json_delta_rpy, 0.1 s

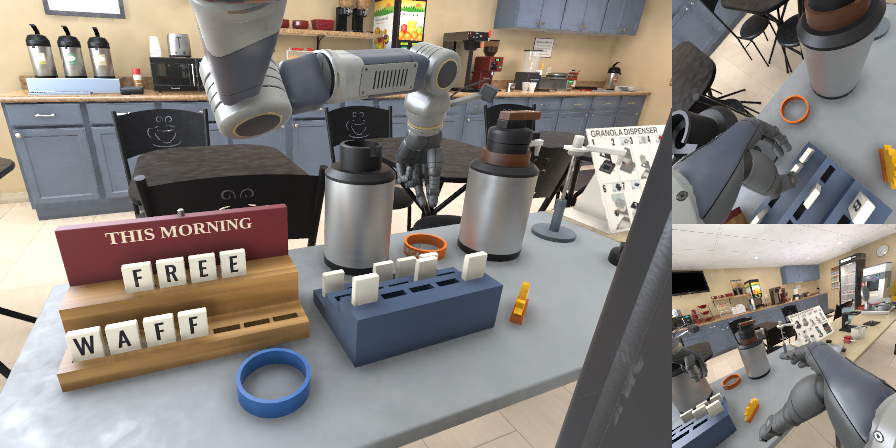R 299 -305 1049, 52 62 -58, 85 -45 28, 96, tips 15 -12 123, 21 106 124, 4 106 125, -13 107 122, -28 104 102. L 573 34 938, -29 -16 -94, -93 -18 32, 30, tips 15 -24 124, 24 -69 126, 6 -69 125, -10 -41 66, -21 -39 60. Base. Camera -141 107 1173, 91 14 -39, 16 -99 2

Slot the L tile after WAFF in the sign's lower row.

{"left": {"position": {"x": 1.7, "y": -2.3, "z": -21.3}, "rotation": {"roll": 0.1, "pitch": 0.3, "yaw": 5.1}}}
